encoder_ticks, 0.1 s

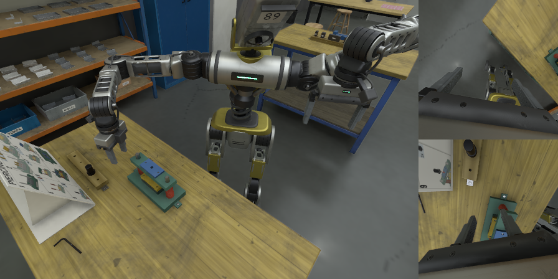R joints 76 80 -75 103 -91 92 -63, 393 -421 163, 0 1 -100, -100 9 0, 54. L joints -22 133 48 108 133 -93 45, 354 238 389, 0 0 -100, 0 -100 0, 110. Torso joints 479. Base. Camera 916 4 776, -73 -13 -67, -19 98 1
2914,2960,1200,3216,1007,3096,1331,54,1802,3560,2599,3272,3563,984,2561,110,479,0,0,2048

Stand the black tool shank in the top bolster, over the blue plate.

2894,2987,1201,3130,1002,3074,1089,54,1802,3560,2599,3272,3562,985,2561,110,479,0,0,2048
